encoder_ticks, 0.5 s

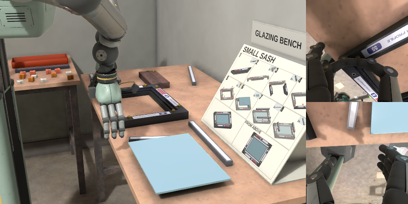R joints 90 57 -122 135 -66 -22 -121, 317 -255 79, 0 1 -100, 24 -97 0, 99, tips 0 -59 145, 23 58 147, 0 58 147, -23 58 147. L joints 81 52 -123 132 -62 -30 -39, 296 233 35, 1 0 -100, 92 -40 1, 0, tips 0 7 125, 23 -79 145, 0 -5 126, -23 -78 145. Torso joints 803. Base. Camera 365 -1301 548, 8 93 -35, 100 -9 -1
3072,2696,662,3580,1298,1800,674,99,0,-59,145,23,58,147,0,58,147,-23,58,147,2971,2640,653,3551,1344,1703,1602,0,0,7,125,23,-79,145,0,-5,126,-23,-78,145,803,0,0,2048

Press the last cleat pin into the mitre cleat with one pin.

3073,2697,662,3584,1296,1799,677,100,0,-59,145,23,58,147,0,58,147,-23,58,146,3015,2640,655,3589,1305,1734,1650,21,0,20,130,23,-101,130,0,-18,130,-23,-100,131,803,0,0,2048
